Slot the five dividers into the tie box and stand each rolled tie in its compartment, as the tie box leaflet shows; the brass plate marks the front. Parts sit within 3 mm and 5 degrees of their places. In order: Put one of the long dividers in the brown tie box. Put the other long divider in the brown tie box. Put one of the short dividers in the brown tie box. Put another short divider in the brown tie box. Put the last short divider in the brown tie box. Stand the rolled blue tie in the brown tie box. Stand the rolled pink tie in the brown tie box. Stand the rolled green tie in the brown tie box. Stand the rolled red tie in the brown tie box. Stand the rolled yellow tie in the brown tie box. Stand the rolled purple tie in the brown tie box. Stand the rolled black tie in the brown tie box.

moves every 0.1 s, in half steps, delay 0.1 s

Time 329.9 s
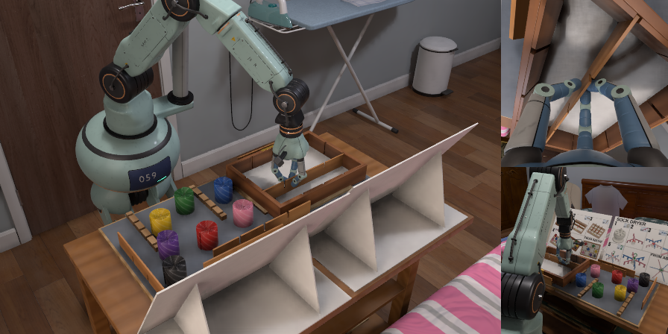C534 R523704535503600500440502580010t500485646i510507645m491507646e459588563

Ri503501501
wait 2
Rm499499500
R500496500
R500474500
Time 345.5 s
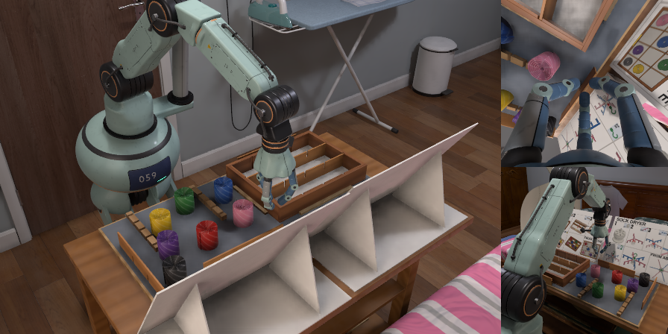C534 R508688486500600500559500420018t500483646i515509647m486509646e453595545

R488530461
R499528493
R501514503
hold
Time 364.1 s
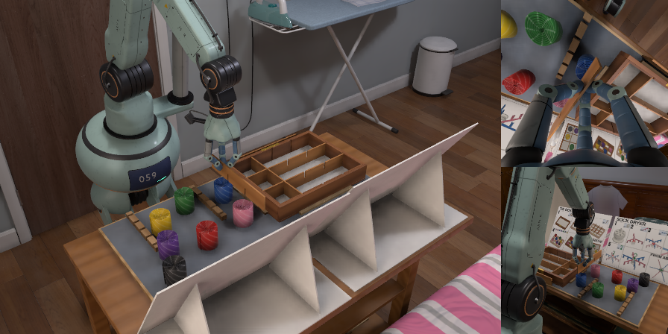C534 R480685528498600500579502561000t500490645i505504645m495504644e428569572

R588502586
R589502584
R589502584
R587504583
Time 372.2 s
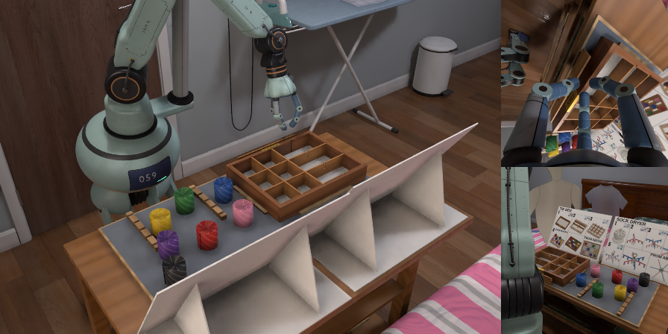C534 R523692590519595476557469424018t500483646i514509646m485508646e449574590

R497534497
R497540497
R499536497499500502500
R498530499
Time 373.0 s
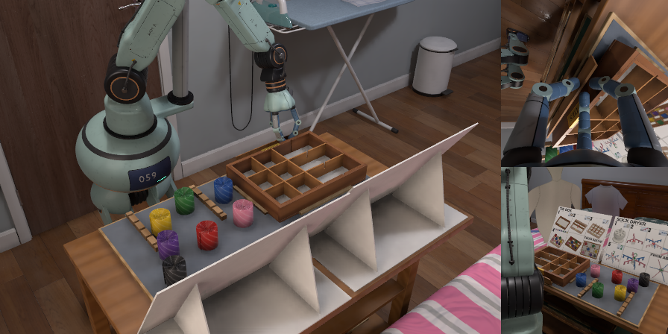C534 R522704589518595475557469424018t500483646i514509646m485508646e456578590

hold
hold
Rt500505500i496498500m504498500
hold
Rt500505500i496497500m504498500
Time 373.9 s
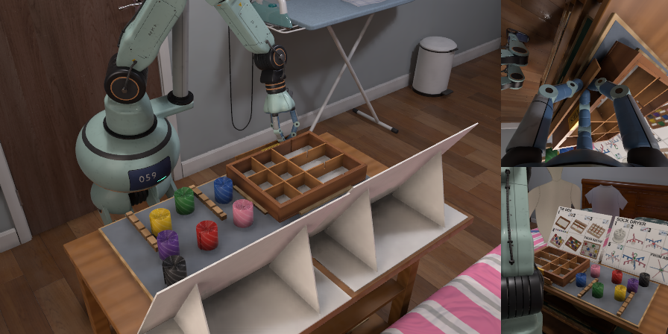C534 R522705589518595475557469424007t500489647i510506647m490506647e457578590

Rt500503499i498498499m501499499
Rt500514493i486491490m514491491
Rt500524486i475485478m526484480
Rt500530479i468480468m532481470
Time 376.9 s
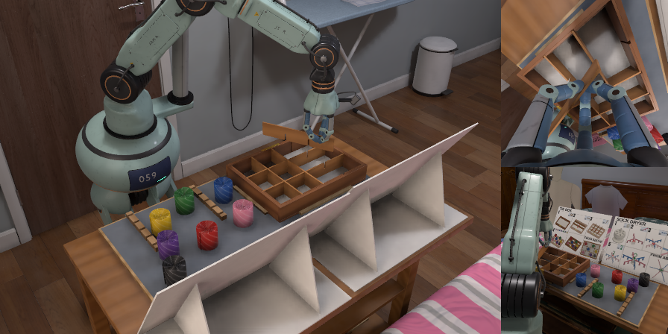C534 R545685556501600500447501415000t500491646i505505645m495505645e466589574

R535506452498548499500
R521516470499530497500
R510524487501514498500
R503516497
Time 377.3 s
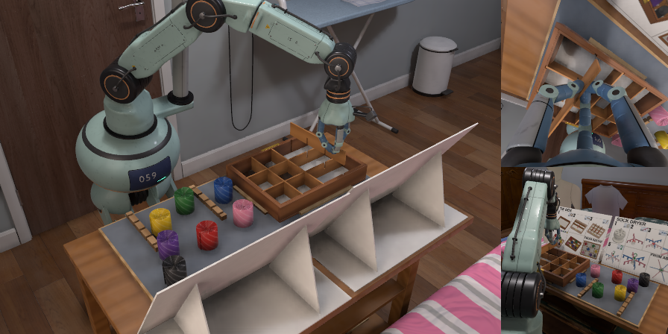C534 R553687546502600500421501439000t500491646i505505645m495505645e472597569

hold
R500500500498498499500
hold
hold
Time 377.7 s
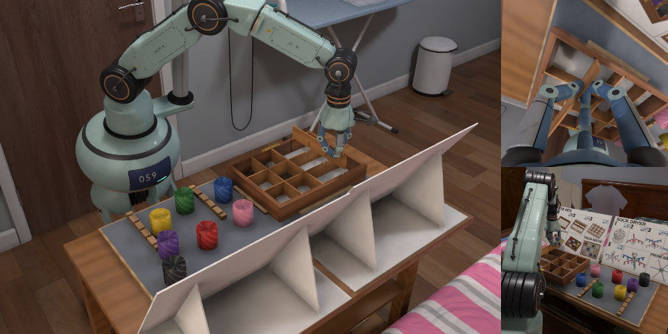C534 R553689545502600500420502440000t500491646i505505645m495505645e473598569

hold
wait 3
R497506501500498500500
R496512500502496501500
R497514501
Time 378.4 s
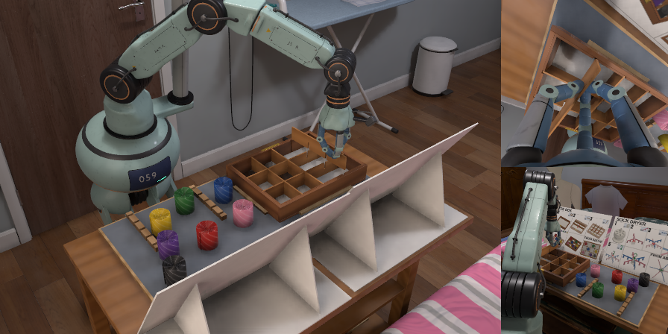C534 R553690545502600500421502439000t500491646i505505645m495505645e473598569

R499510502
R499506502
R497504503
R497504501501500503500
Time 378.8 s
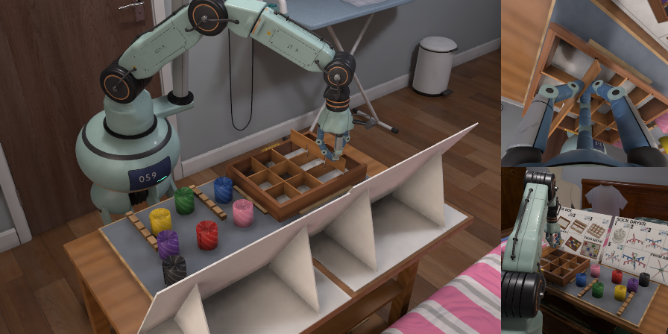C534 R553692546502600500421502438000t500491646i505505645m495505645e473599569

R500506500503500503500
R503510499504500502500
R501510498504500502500
R501508498
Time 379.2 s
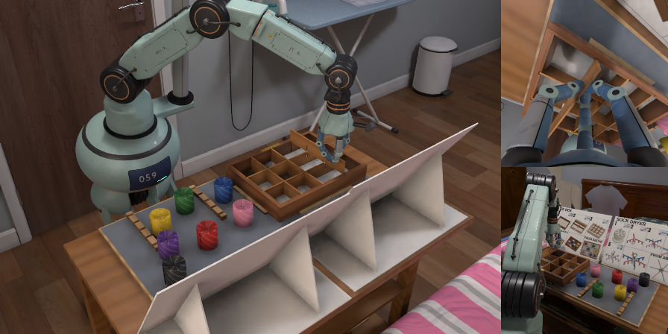C534 R553693546500600502421502438000t500491646i505505645m495505645e474600568

R501506498500500500500
R500504500498500499500
R500502500
hold
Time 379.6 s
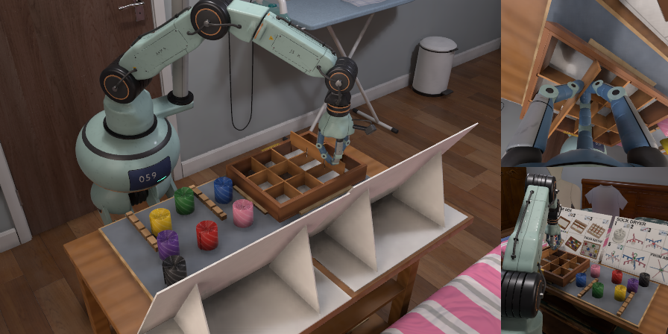C534 R553695545500600502421501438000t500491646i505505645m495505645e475601568

hold
R500514500
R500528500
R500534500502500501500
R500530500
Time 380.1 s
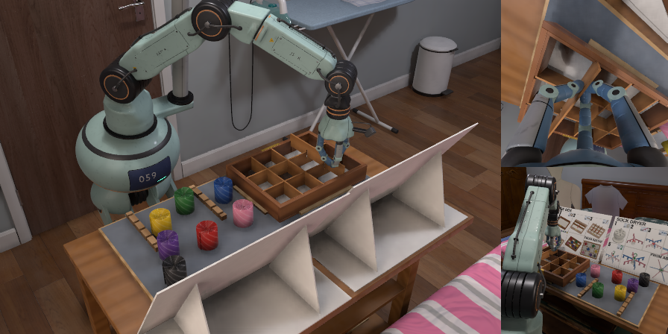C534 R553698545500600502421501438000t500491646i505505645m495505645e476602568

R500524500
R500518500
R500510500
R500504500
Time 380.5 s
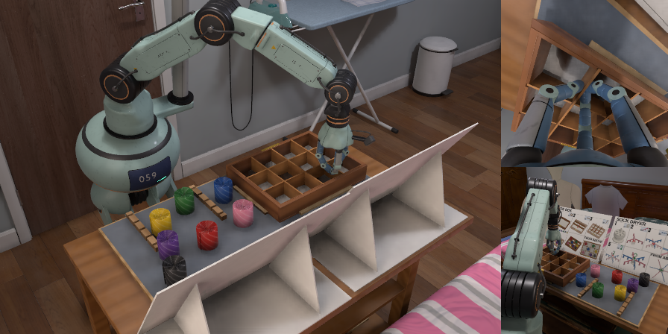C534 R553703545500600503421502438000t500491646i505505645m495505645e477605567

hold
hold
Rt500515492i483489487m517489488
Rt500500501i499500500m501500500
Rt500498500i502501500m498501500
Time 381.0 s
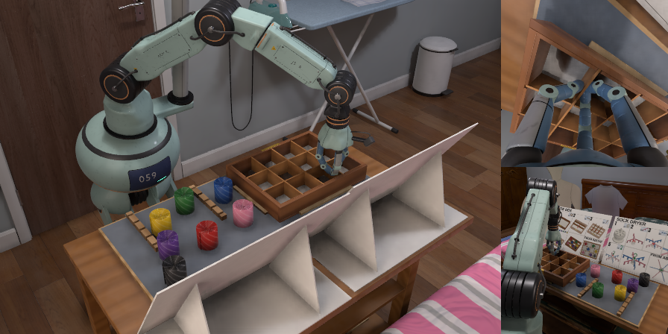C534 R553703545500600503421502438000t500490646i505505646m494505645e477605567

Rt500496500i503502500m497502500
Rt500494499i506503500m495502500
Rt500494499i506502500m494502500
Rt500497500i506501501m495502501
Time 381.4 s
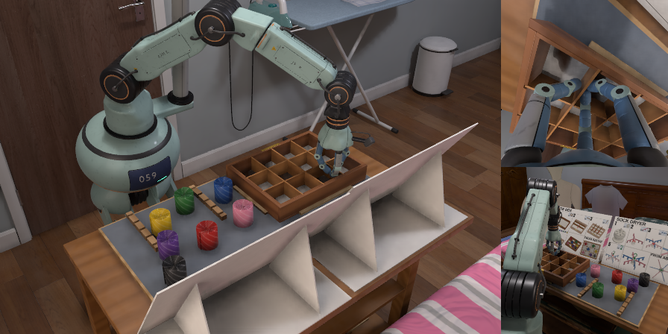C534 R553704545500600503421502438011t500485646i510508646m491507645e477605567

Rm495501501
Rm494501502
Rm493502502
Ri502501500m492502503
Ri503501500m492502503
R498488499m491502503
R498466499i504501501m491502503
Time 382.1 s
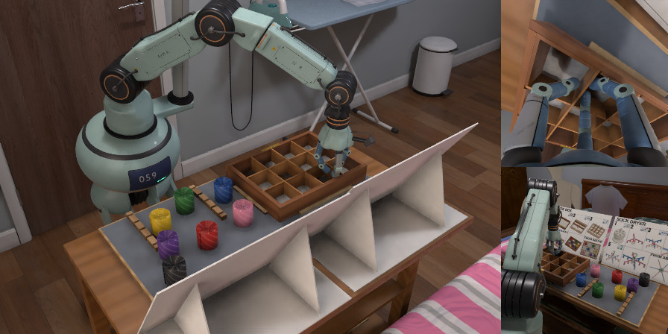C534 R553704545500600503421502438015t500483646i513508646m489508645e477605567

R492442499500500500500i502500501
R480424496i500500501m502500499
R453432489t500488500i510506500m493505499
R416464478t500477500i519511500m484510499
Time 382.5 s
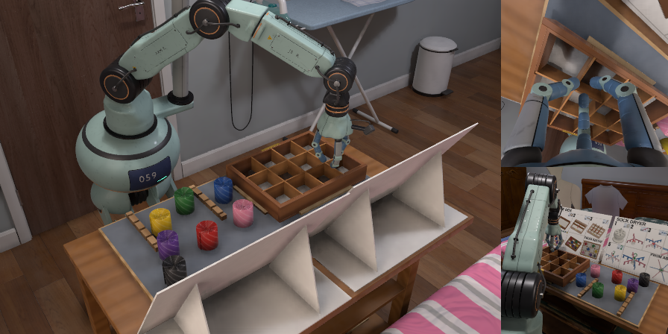C534 R551692545500600503421502438022t500483646i516509647m481510648e473599568

R394490474499502502500
R390498474
R388498473
R388498473499500502500
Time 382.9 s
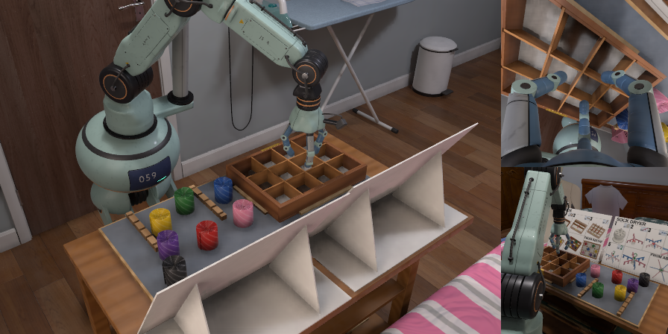C534 R526687539500600502421501439063t500460647i534519647m466519647e454582567

R388498473
R390498474497500501500
R390498472
R388498473499502502500
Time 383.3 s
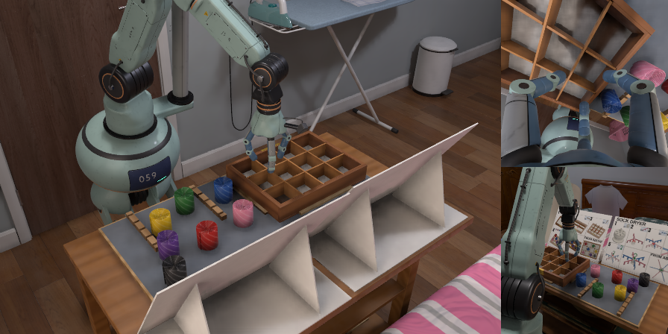C534 R502687533501600501421501439064t500460647i535520647m465520647e439573569

R391502475
R403508478
R431516483
R467526491
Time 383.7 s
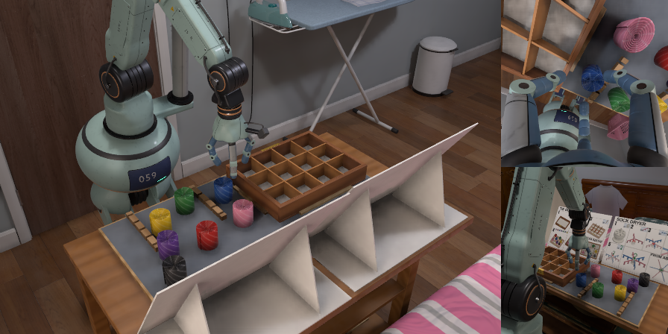C534 R481688528501600501420501440064t500460647i535520647m465520647e430570571

R494524498
R503512499
hold
R500500500
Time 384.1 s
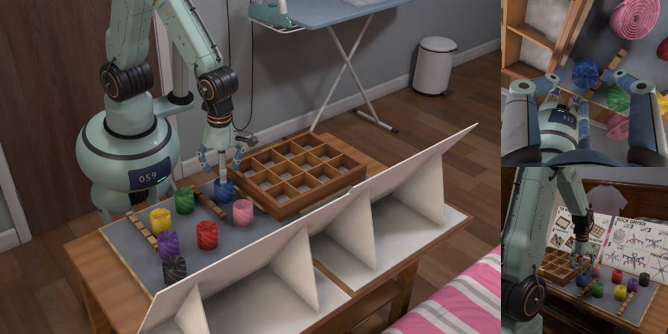C534 R477692527500600501420500440064t500460647i535520647m465520647e430570570

hold
hold
R500520500498500499500
R500538500
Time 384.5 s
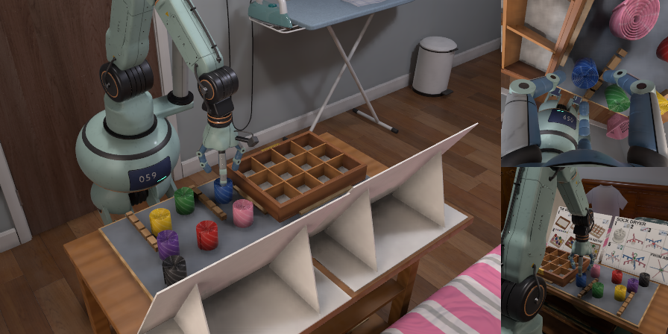C534 R477692527500600501420500440064t500460647i535520647m465520647e430570570

R503536499
R502526501t500505500i495497499m505498499
R499514502
R500504500t500505500i495497500m505498500
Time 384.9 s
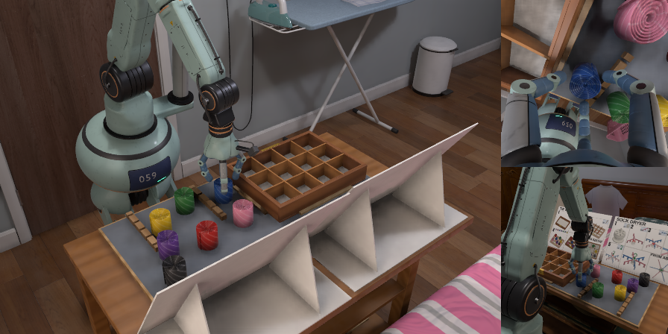C534 R477700527500600500420500440060t500462647i533519647m467519647e434572566

Rt500505500i496498500m504498500
Rt500505500i496498500m504498500
Rt500505500i496498500m504497500
Rt500499500i500500501m504497500
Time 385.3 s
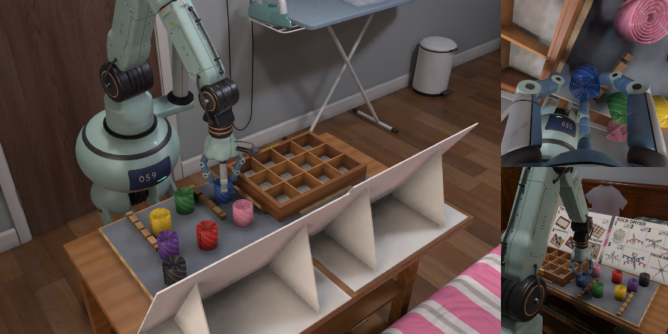C534 R478700527500600500420500440048t500468647i528517647m473516647e434573566

Rt500501500i499499500m501500500
Rt500505499i494496498m504498499
Rt500509497i490494496m509495496
Rt500510497i488493496m511493496
Rm511493496
hold
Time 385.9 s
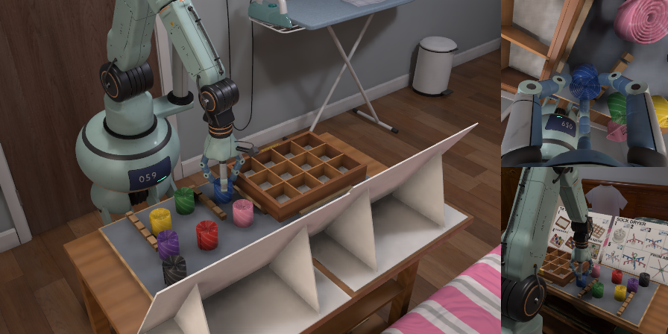C534 R478700527500600500420500440045t500470646i527516646m474515646e434573566

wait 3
R500496500
R500480500
R500458500
R504430502i490496496
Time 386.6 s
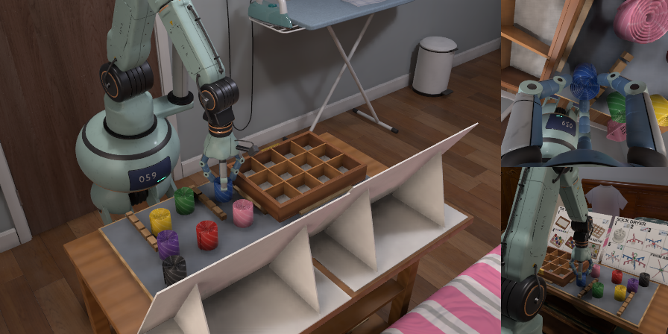C534 R477698527500600500420500440044t500470646i526515646m474515646e433572567

R514414508499500502500
R547432522
R582464538
R602488546
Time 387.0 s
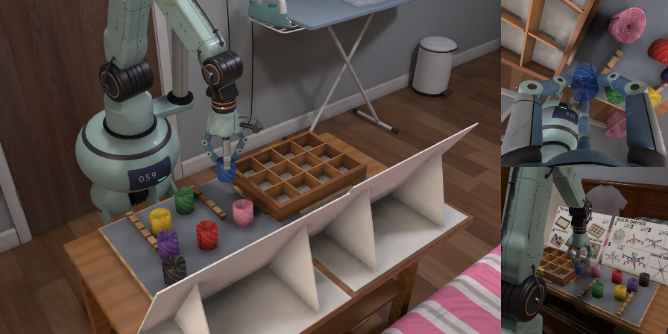C534 R482682530500600499420499440043t500471646i525515646m474515646e428568574

R605498550
R604502551
R605502550
R605502550i491497497
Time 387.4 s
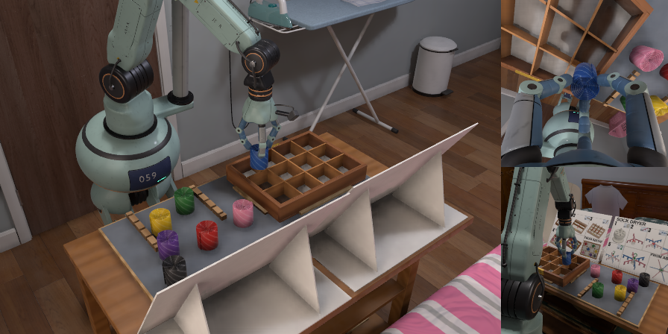C534 R505681540499600499420498440043t500471646i525515646m474514646e439572572

R603502549
R601510548
R591522542
R558548526
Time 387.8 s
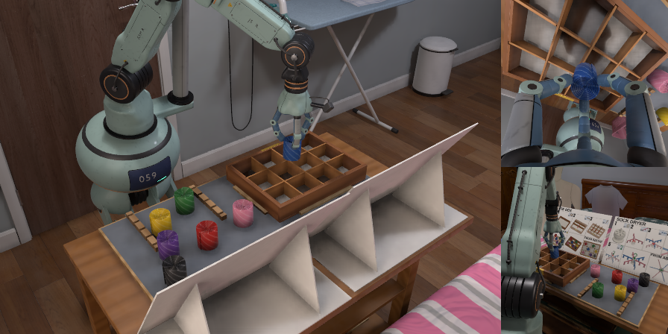C534 R527681551498600499420498440043t500471646i525515646m474515646e454580573

R522568509
R504562502
R498542499i492496498m512495496
R498522499
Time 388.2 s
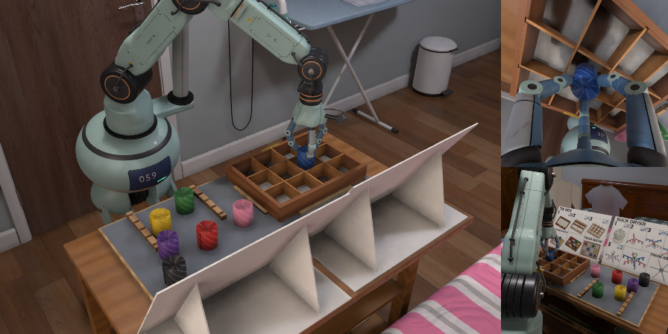C534 R535694555499600500420499440043t500471646i525515646m474514646e464587572

hold
hold
hold
hold
hold
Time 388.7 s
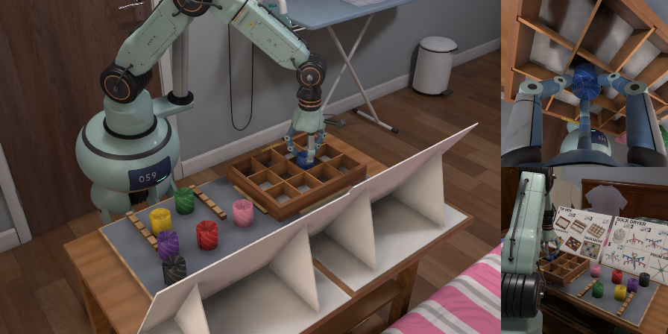C534 R535696555499600500420499440043t500471646i526516646m475515646e464588572

hold
R500504500
R502508501
R502508501
R502508501t500505498i493497498m508495497
Rt500502499i498499499m503498499
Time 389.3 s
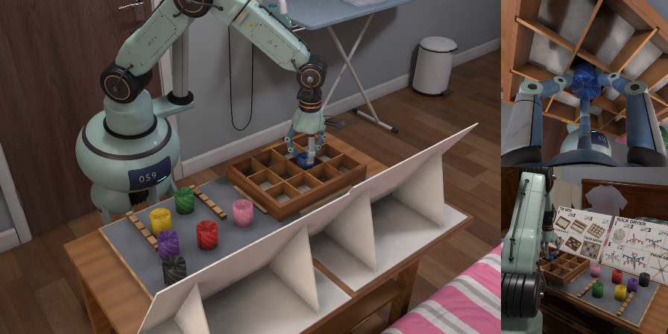C534 R535697555499600500420499440043t500471646i526516646m475515646e464588572

Rt500499500i501501500m499501500
Rt500497500i503502500m497502500
Rt500495500i504502500m496502500
Rt500493500i506503500m494503500
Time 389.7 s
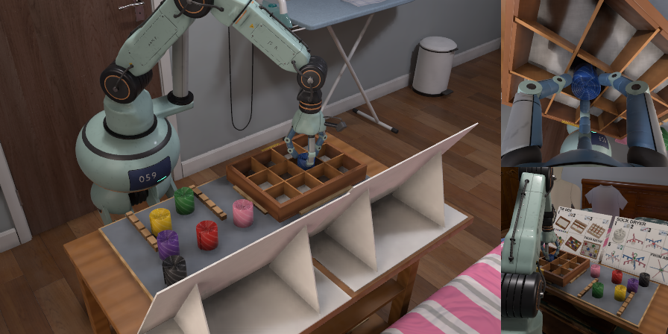C534 R535698555499600500420499440047t500469646i528517647m473517646e465588572

Ri504502500
Rm497501500
Ri501500500
hold
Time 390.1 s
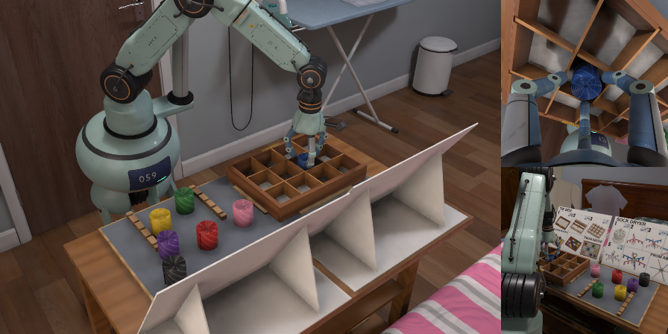C534 R535698555499600500420499440060t500462646i533519647m467519646e465588572

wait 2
R498496499
R499472497
R493450491t500498500i502501500m498501500
R468452463500498500500
R440468430500494500500
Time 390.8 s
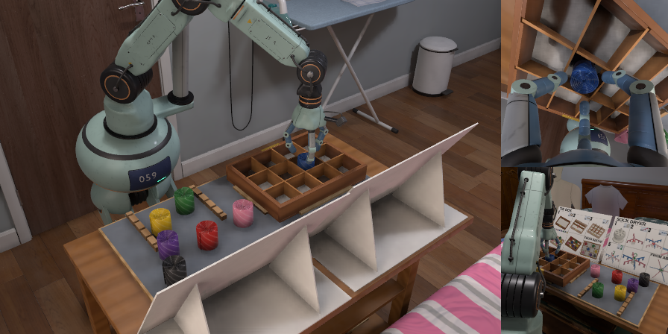C534 R535692554499600500420499440060t500462646i533519647m467519646e462586572

R424482411500492500500
R418492404500494500500
R418498404500494500500
R418498404500492500500
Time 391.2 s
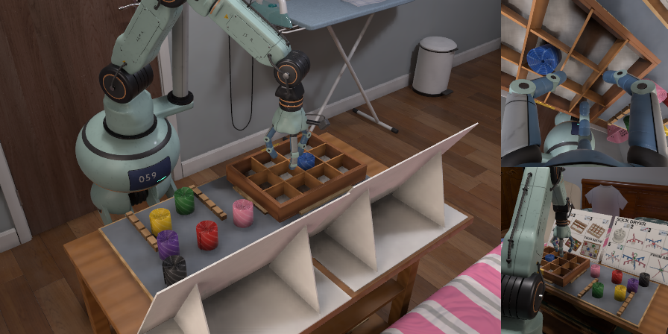C534 R519687536500600500423500436063t500461646i534520647m466520646e451580567

R417498401499492502500
R418498404499494502500
R422502410499494502500
R430508417499494502500
